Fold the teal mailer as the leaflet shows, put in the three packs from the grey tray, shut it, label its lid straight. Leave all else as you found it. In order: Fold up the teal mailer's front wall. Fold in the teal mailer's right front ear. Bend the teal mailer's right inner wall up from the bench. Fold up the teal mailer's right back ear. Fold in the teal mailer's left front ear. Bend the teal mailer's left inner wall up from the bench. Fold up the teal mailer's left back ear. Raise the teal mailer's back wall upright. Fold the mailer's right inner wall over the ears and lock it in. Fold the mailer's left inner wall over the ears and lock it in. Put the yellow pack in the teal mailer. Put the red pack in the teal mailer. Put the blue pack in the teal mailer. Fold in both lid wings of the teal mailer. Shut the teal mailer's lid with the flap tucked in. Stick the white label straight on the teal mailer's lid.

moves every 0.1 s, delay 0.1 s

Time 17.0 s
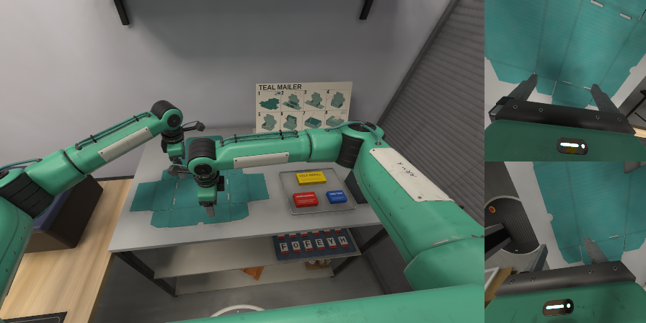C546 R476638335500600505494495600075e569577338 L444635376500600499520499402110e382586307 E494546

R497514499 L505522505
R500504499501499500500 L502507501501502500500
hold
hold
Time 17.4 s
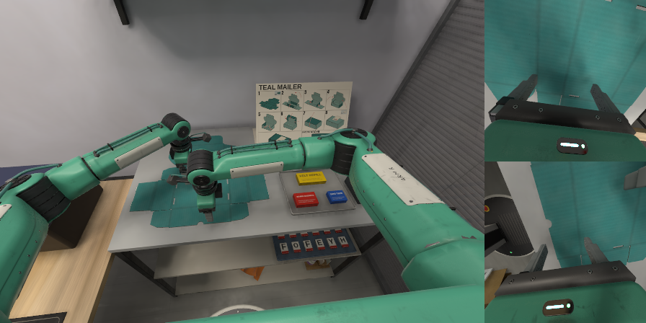C546 R474645335500600507490493599075e567581337 L446646379500600500511500401110e386590308 E494546

R498511498 L497508498
R496522498 L493516496e497504496
R495526497 L492519496
R496521497 L493516497
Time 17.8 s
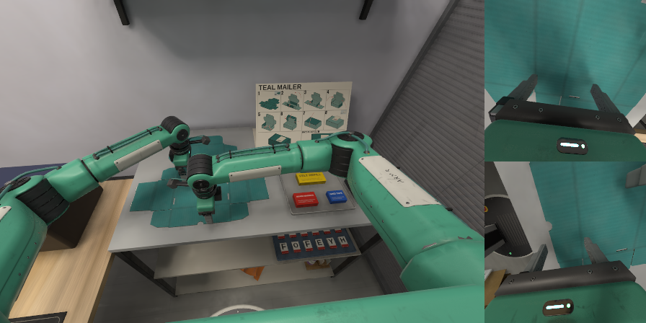C546 R473650335500600507490493599075e565584337 L444649378500600500510500401110e385591307 E494546

R499518497 L496515497
R501513499 L499512498500500500500
R501509500 L501507499
hold
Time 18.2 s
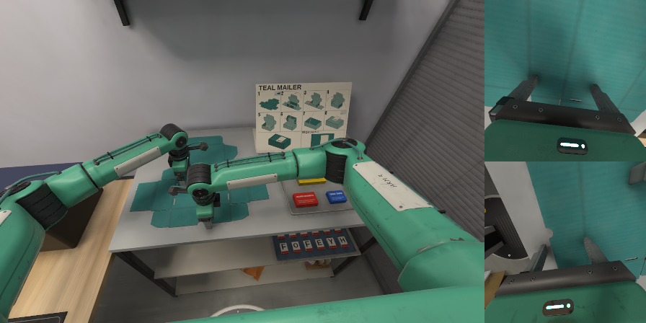C546 R472657335500600507490493599075e564588337 L442655378500600500511500401110e384593306 E494546

R501509500
hold
R501508500 L501508499
R502505502 L501512499
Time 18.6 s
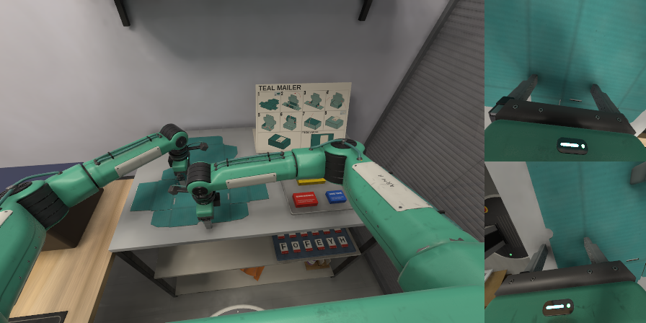C546 R472657335500600505490495599075e563588337 L442655378500600500510500401110e384593307 E494546

R503501505 L501516499
R503501509 L501517499
R502500513
R502497511
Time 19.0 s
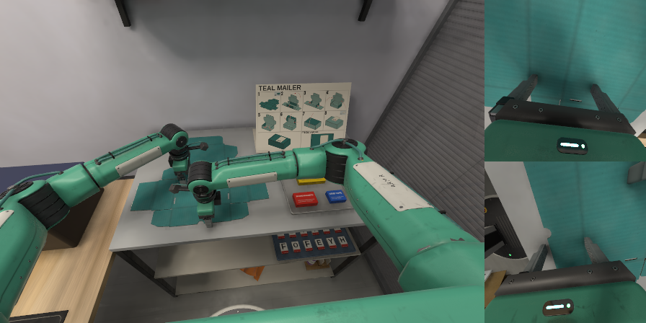C546 R472657337500600506490494599076e564588338 L442655379500600500510500401110e384594307 E494546

R501494507
R501489505
R500486506e501490503
R500484508e500487504
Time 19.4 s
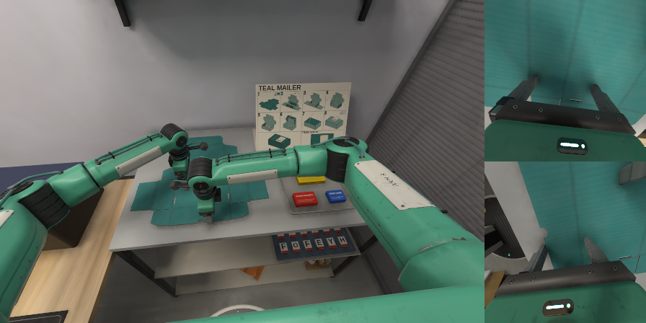C546 R472654339500600506490494599077e564587338 L442655379500600500511500401110e384594307 E494546

R500482509
R500482512
R499485508
R501493494
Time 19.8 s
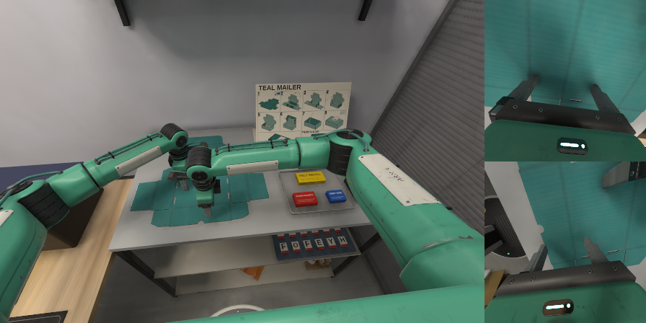C546 R472647342500600507490493599075e565582339 L442655379500600500511500401110e384593307 E494546

R502503480
R502518482
R501526493
R500517504
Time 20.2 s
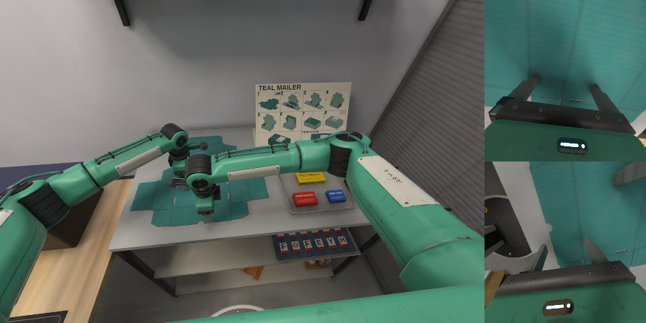C546 R472650337500600507490493599075e565583339 L442655379500600500511500401110e384593307 E494546

R499500512
R499486517
R499479519
R498478524
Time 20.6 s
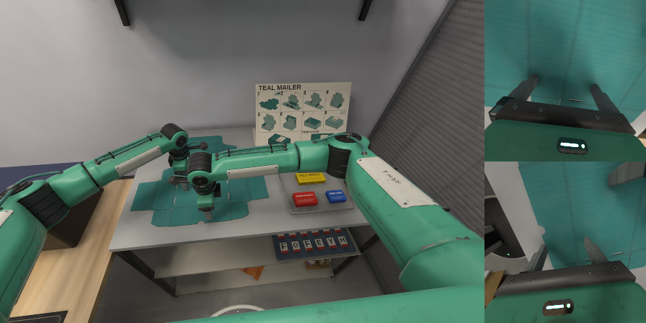C546 R472649341500600507490493599075e564584338 L442655379500600500511500401110e384593307 E494546

R497480529e497483504
R497486532
R497493533
R497502532
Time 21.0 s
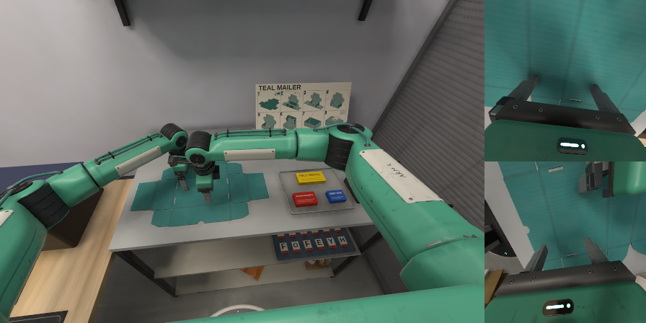C546 R471642354500600507490493599075e563578340 L442655379500600500511500401110e384593307 E494546

R497509530
R498516525
R499520521
R499521514
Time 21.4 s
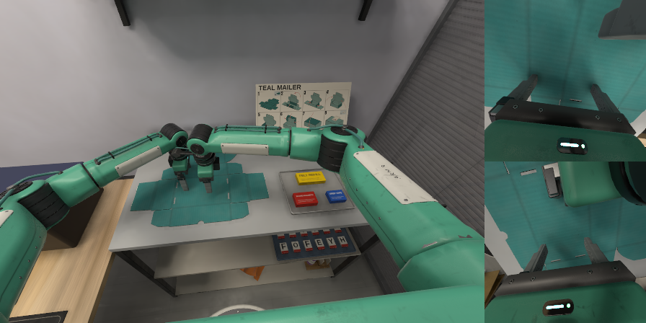C546 R470647365500600507490493599075e560579340 L442655379500600500511500401110e384593307 E494546

R499520509
R500513505
R501505502
R501488496
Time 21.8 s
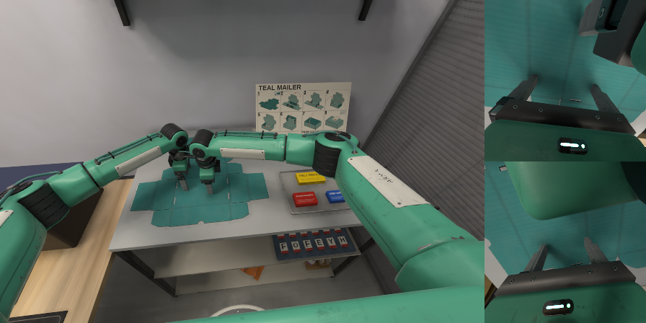C546 R469653368500600507490493599075e557583339 L442655379500600500511500401110e384593307 E494546

R501474490e506484504
R502466481
R504466475500501500495
R511466475498507500500
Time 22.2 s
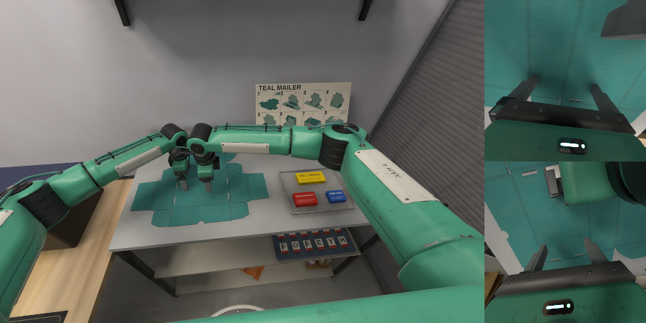C546 R470643362500600507490493599075e560578340 L442655379500600500511500401110e384593307 E494546

R520468479497514500476
R528480478497517500500
R533493473497518500474
R536501470497518500500
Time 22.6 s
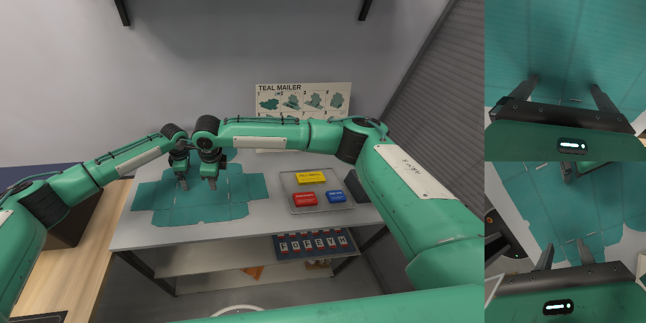C546 R479632352500600505510495599037e569574340 L442655379500600500511500401110e384594307 E494546

R536504471496517501474e536505493
R536506470496518500500
R534506472497517500500
R521504483498510500500
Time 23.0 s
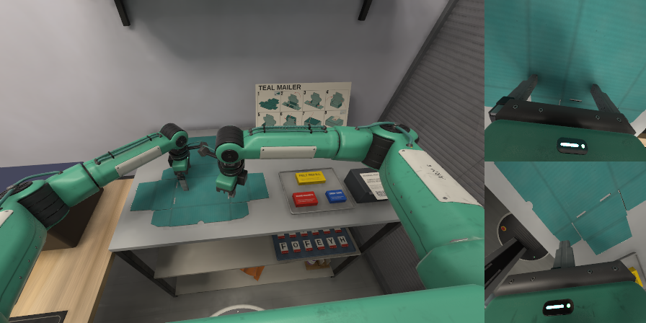C546 R494633339500600501536499593000e585576337 L442655379500600500511500401110e384593307 E494546

R507502495
R500501500499501499500
hold
hold
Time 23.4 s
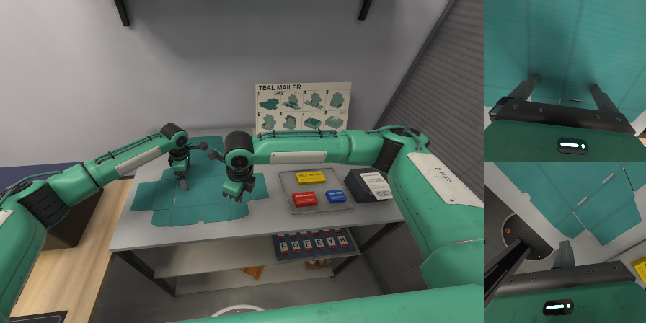C546 R498634336500600500541500591000e590577336 L442655379500600500511500401110e384593307 E494546

hold
hold
R499501501
R499502502
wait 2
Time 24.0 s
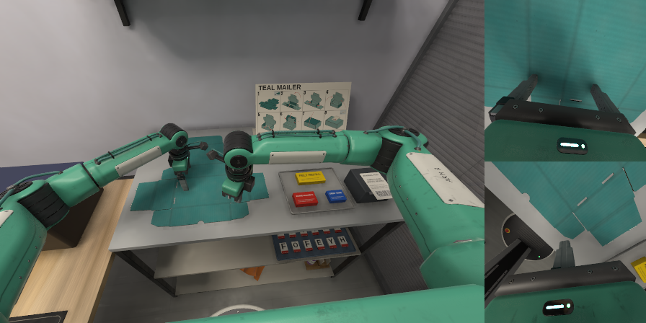C546 R497634337501600500541500591000e590577336 L442655379500600500511500401110e384593307 E494546

hold
R482508500501492500523
R463516499502485500540
R453521498502483500540
R454522498503483500540
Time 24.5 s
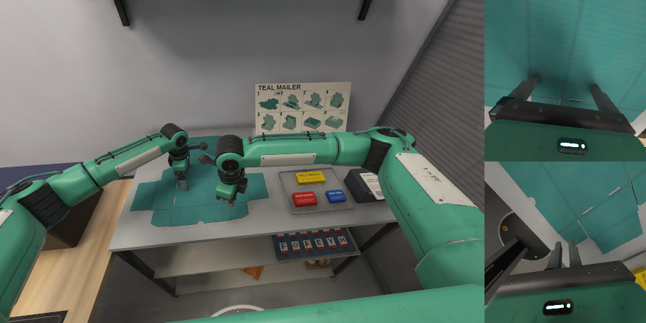C546 R490637336501600501531499595025e582579337 L442655379500600500511500401110e384593307 E494546

R463527499503482500527
R472532500503482500511e470509500
R485532502503483500500
R495528503502484500500
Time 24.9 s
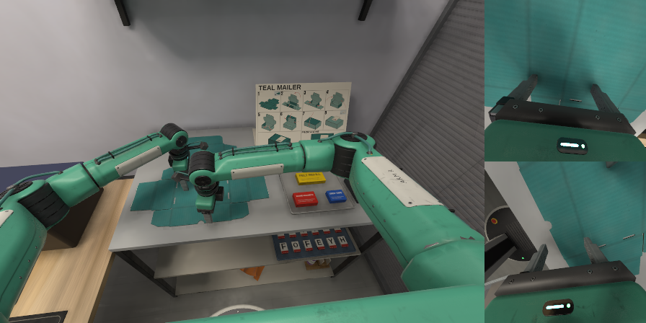C546 R474649336501600505505495600075e566584338 L442655379500600500511500401110e384593307 E494546

R500518504501490500500
R501508506
R500504507
R500503510501500501500
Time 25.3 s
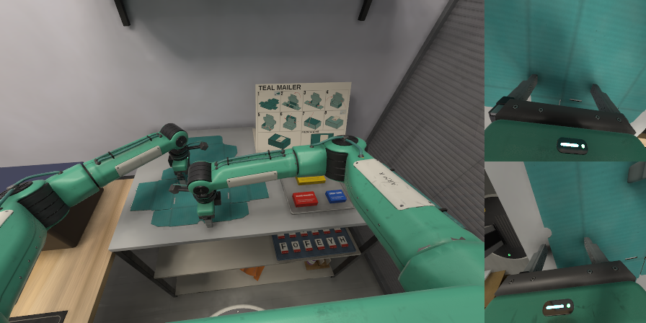C546 R472656337500600506490494599076e564586338 L442655379500600500511500401110e384593307 E494546

R500503511
R500503511
R500500508
R501496507
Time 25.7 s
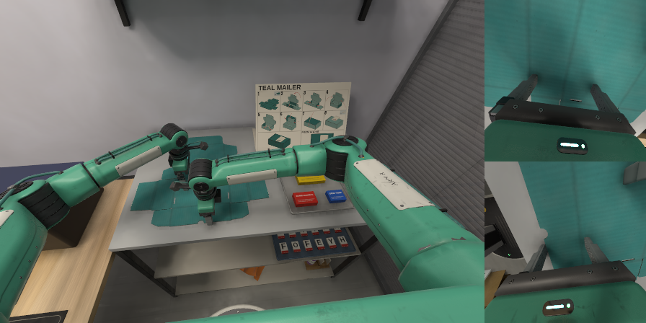C546 R472656339500600505489495599077e564586338 L442655379500600500511500401110e384594308 E494546

R501491508
R500487507
R499484509
R499482511
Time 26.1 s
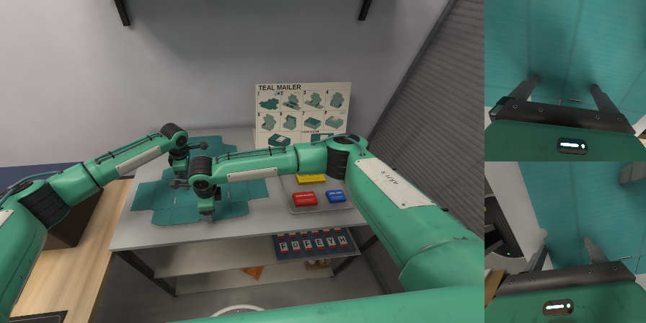C546 R472654339500600505489495599077e564585338 L442655379500600500512500401110e384593307 E494546

R499481514
R499482516
R499489513
hold
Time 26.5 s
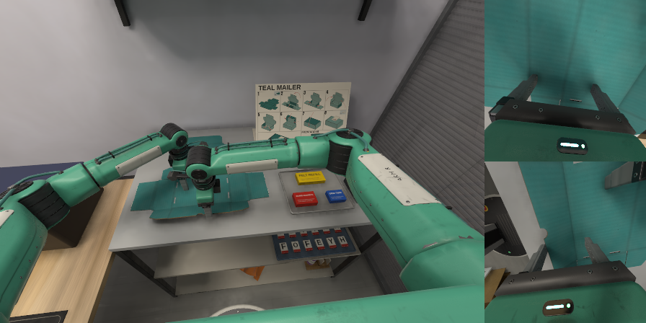C546 R472646342500600505489495599077e564581339 L442655379500600500512500401110e384594307 E494546

hold
hold
R500497511
R500494513502500500500
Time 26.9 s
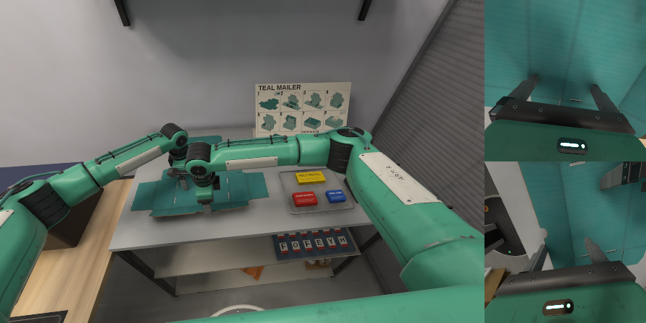C546 R472645343500600505489495599077e564580340 L442655379500600500512500401110e384594307 E494546

R502500499
R504511481e504504499
R504523479
R502529490
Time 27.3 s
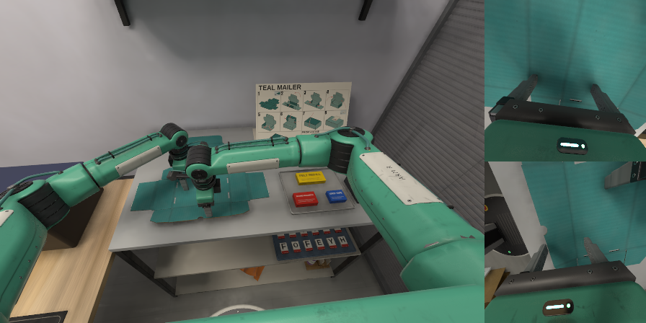C546 R472647339500600506489494599075e565580339 L442655379500600500512500401110e384593307 E494546

R500519502
R499501511
R498486516
R498479520
